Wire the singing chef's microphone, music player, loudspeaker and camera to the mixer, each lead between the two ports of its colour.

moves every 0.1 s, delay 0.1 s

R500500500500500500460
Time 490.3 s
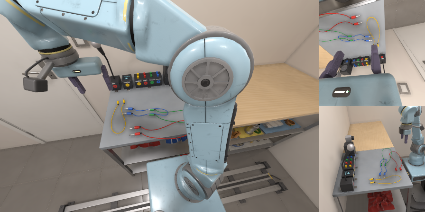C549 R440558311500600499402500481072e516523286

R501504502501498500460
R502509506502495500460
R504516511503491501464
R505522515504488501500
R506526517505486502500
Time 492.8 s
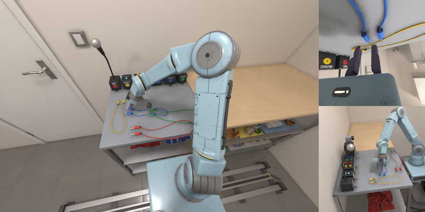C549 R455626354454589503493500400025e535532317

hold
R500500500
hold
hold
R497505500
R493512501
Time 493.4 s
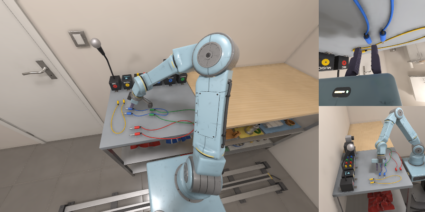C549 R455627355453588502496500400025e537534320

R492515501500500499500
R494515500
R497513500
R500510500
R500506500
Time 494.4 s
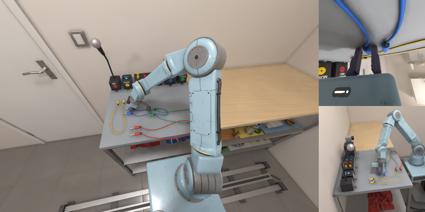C549 R452635355454589502496500400019e532538325

hold
hold
hold
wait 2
R501490502500502500500
R504479504500505500500
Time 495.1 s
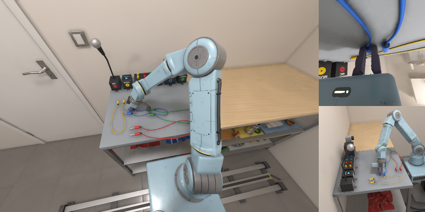C549 R452635355454589502496500400014e532538325

R508470507500509500500
R513469512500512500500
R518478517500515500500
R521489520500517500500
R522496522500518500500
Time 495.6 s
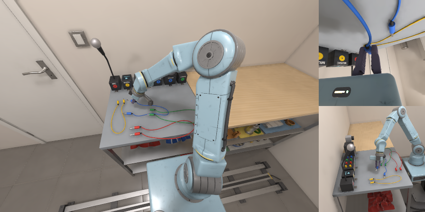C549 R459622362455589512474500403014e535531315

R523500522500517500500
R523501522500517499500
R524500522500518499500
R523500521500518500500
R524500521500517500500
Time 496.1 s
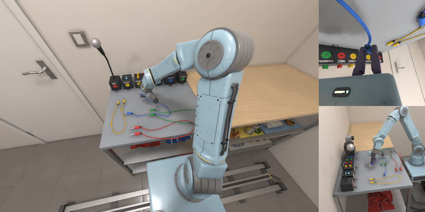C549 R472622374462589526444500417014e535528310

R524500522500517499500
R524500522500518499500
R524500522500518500500
R524500521500517500500
R523500520499517500500
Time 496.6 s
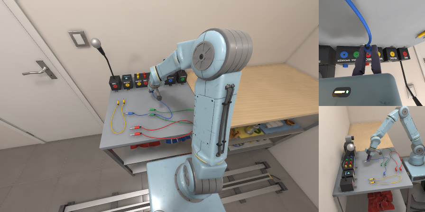C549 R484622385473589536420500440014e532528309

R524501521499518499500
R523502522500517499500
R520504523500517500500
R515508523500515500500
R508512521500513500500
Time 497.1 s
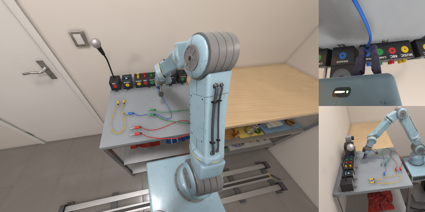C549 R496623397486590542405500469014e528530312

R503513518500510500500
R500511514500507500500
R500506508
hold
hold
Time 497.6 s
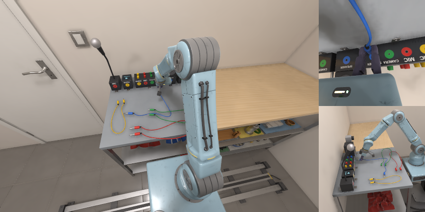C549 R498628405492590543402500482014e523535319

hold
R499499504501500500500
R498498508
R498499509
R499499508
R499499509
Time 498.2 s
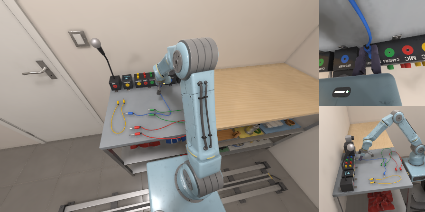C549 R497628407492589544402500482014e522536320

R498500510500501500500
R498500511
R498500511
R498500513
R498500513
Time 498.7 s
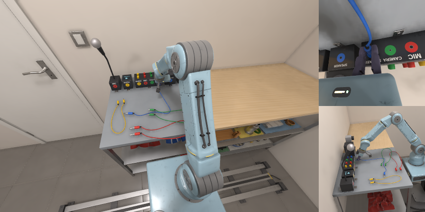C549 R496628413492590544401500483014e521538324

R498500516
R498500518
R499500512
hold
hold
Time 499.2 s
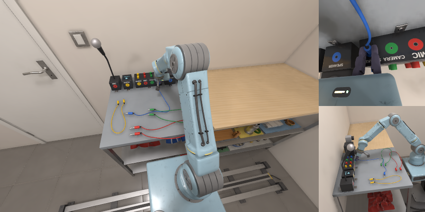C549 R495628417493590542401500483014e521541328

R499500504503499500500
R500500500
R500500499
hold
hold
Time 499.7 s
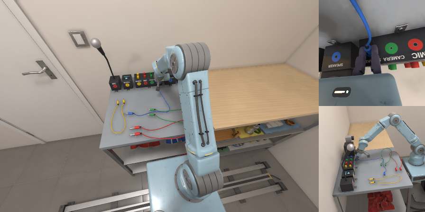C549 R495628416492589544402500482014e521540326

hold
R501500499500500500512
hold
hold
hold
hold
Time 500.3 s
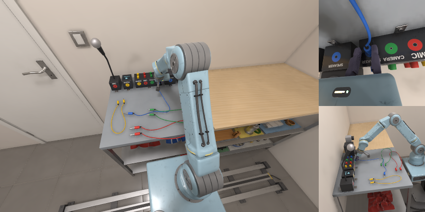C549 R496628416492589544402500482026e521540326

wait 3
R501491494500498500497
R501482487500495500500
R500476479500491500500
R498478474500487500500
R495486473500483500500
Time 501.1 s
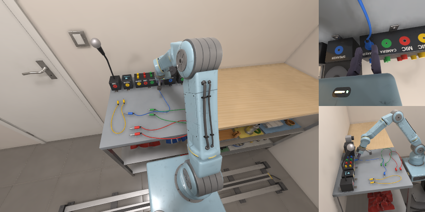C549 R496620409488589543404500473023e525535321

R493496474500481500500
R492502475500481500500
R493501474500481500500
R493501474500481500500
R493502474500481500500
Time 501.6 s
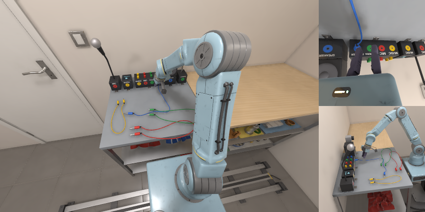C549 R492618395473589537419500441023e535530313

R493502474500482500500
R493502473500481500500
R493502474500481500500
R493502474500481500500
R494502474500481501500
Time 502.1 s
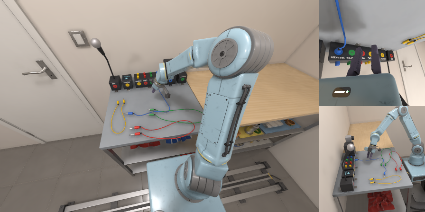C549 R488619380462589526445501417023e543528309

R494502473500481501500
R494502473499481500500
R493502473499481500500
R493505474500481500500e514503503
R494508474500482500500
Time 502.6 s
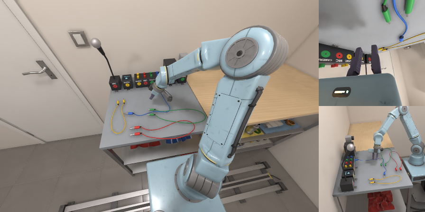C549 R485620365455589510478500402023e550528308

R495511477500484500500
R495514479500485501500
R496514484499488501500
R498511489499492500500
R498506494500496500500
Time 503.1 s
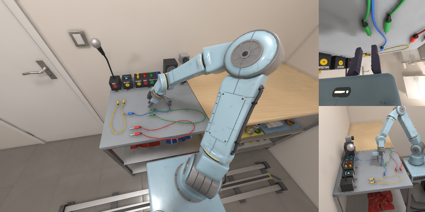C549 R482626354453588498505500400023e555531312

hold
hold
hold
R498504500
R496509500
R495513501
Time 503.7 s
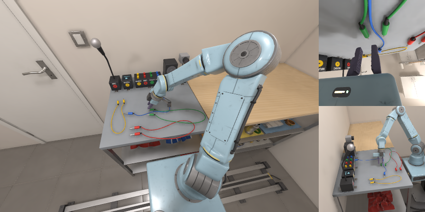C549 R482628353453588497507500400023e555532314

R496514500
R498513500
R500509500
R503506500
R506503500
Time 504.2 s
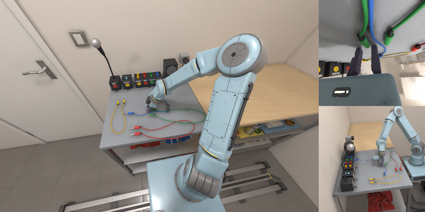C549 R480634353453588497507500400023e554535319

R509501501
R511501501
R512501501500501499500
R511501501
R509501501
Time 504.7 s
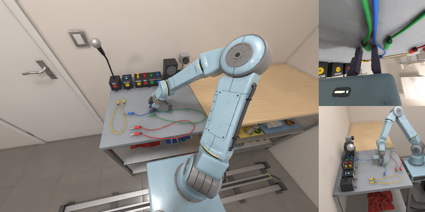C549 R484635354453588497506500400023e557535319

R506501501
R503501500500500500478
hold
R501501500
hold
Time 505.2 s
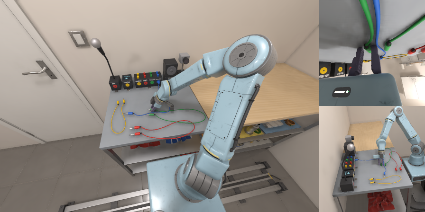C549 R487635354452588497506500400015e559535318

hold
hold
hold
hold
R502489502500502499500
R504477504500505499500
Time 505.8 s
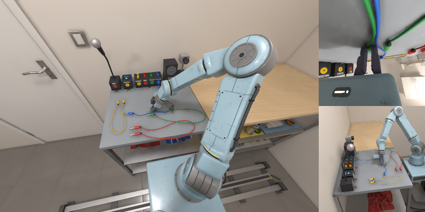C549 R487635354453588497506500400011e559535318

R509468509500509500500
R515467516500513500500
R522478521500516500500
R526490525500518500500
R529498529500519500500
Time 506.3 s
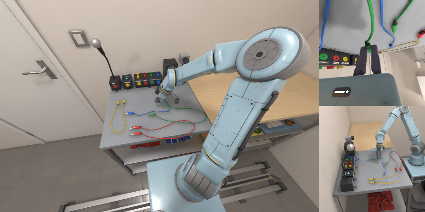C549 R495621362454588508483500402012e559528305

R529500529500519500500
R529500528500519500500
R530500528500519500500
R530500528500519500500
R530500529500519500500
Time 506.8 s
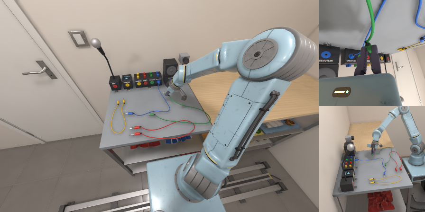C549 R511621378460588523449499414011e559528305

R530500528500519499500
R531500528500519499500
R530500527501518500500
R530500528501519500500
R530500528500519500500
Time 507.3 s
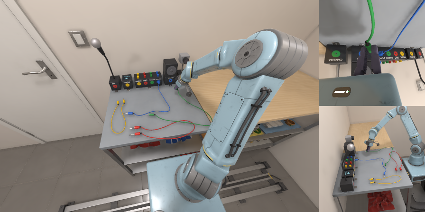C549 R528621393471589536422500437011e559530308

R530500527500518500500
R530501527500518500500
R526503528500518499500
R520507528500517499500
R513511526500515500500
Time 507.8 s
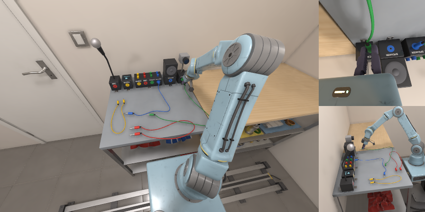C549 R543622409485589543405500468011e556533316

R506513521500512500500
R501513516500508500500
R499508509500504500500
hold
hold
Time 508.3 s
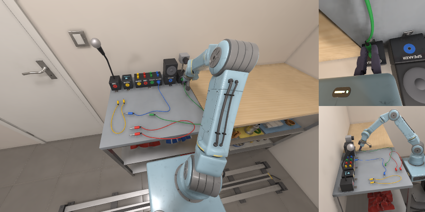C549 R545628417492589545401500483011e551538325

hold
R500500501497500499500
R500499501493500499500
R500499502491500498500
R500498502490500498500
R499498502491500498500
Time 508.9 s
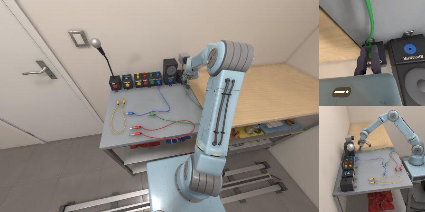C549 R546627418494593537401500483011e550540327

R500499501493500499500
hold
R500500500499500500500
hold
hold
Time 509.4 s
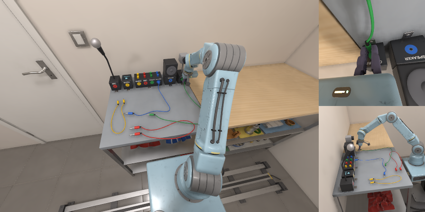C549 R545627418495596527401500483011e548542330

R500500503
R499500506500499500500
R499501507
R498501507
R498500508
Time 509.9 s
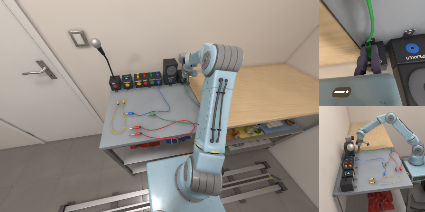C549 R545627421495596527402500482011e548543332

R499499508
R499500509
R498500511
R498500512
R498500513501500500500
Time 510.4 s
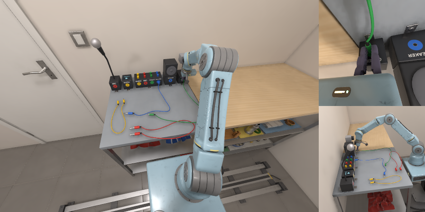C549 R544627425495596526402500483011e548546335

R499500510
hold
hold
hold
R500500503
R500500500
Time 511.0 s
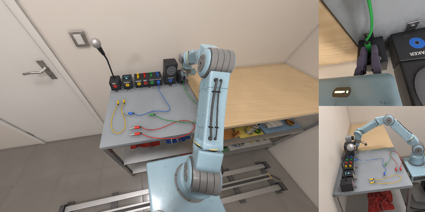C549 R544627426495597525401500483011e547548337

R500500499
hold
hold
R500500499500500500511
hold
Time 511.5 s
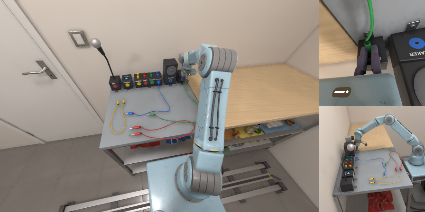C549 R544627426495596527402500483011e547547336

hold
hold
R501500500
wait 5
R501500500
hold
hold
R502493493503499500503
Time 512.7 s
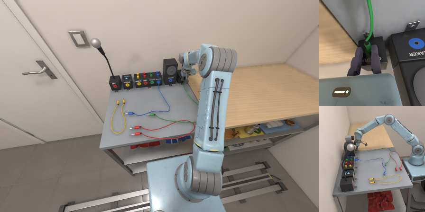C549 R544627425495596527402500483022e548546335

R502486484505496501500
R497479472507493502500
R488480467508489502500
R474487465506485501500
R463496465503483501500
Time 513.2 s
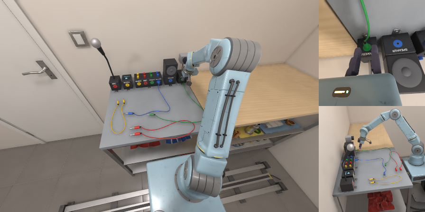C549 R541619413489592537405500470025e550536323

R456501466501482501500
R456501466501481501500
R456502467501480501500
R456502467501481501500
R456501466501481501500
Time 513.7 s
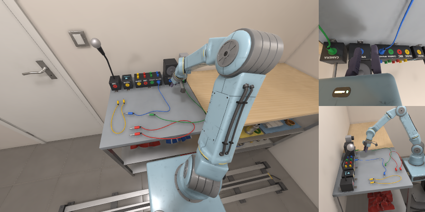C549 R518619395475591533421500439025e549529311

R455501466501481501500
R456502467500481501500
R456502466500481501500
R457501466500482501500
R456501466500481501500
